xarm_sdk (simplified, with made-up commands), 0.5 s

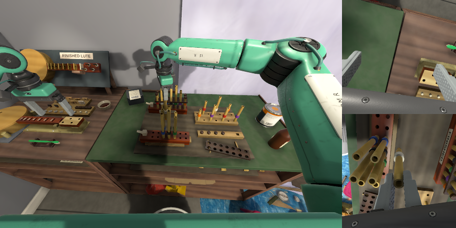R 599 28 1193, 0 0 -100, 97 25 0, 14. L 481 468 1200, 0 0 -100, 0 100 0, 110. Base. Camera 138 3 1523, 72 -1 -70, -1 -100 0
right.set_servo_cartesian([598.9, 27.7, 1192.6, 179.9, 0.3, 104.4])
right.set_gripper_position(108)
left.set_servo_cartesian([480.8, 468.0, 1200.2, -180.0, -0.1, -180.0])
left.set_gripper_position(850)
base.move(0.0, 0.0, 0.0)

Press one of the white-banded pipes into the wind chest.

right.set_servo_cartesian([561.4, 73.0, 1147.4, 179.7, 0.3, 97.5])
right.set_gripper_position(0)
left.set_servo_cartesian([480.7, 467.6, 1200.4, -180.0, -0.1, -180.0])
